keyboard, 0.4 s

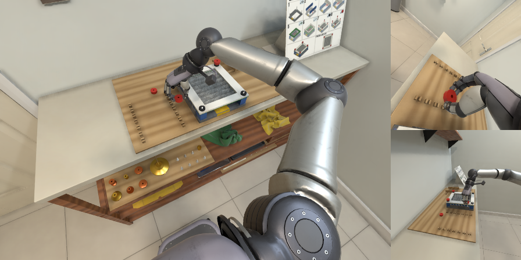R -59 409 416, 0 100 1, -100 0 -8, 22, tips 12 21 104, 20 56 105, 5 55 105, -8 36 47. Base. Head -27 56. Camera 1420, 0 83 56, 100 0 0

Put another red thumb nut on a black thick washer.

> d54 f14 s2 q16 x15
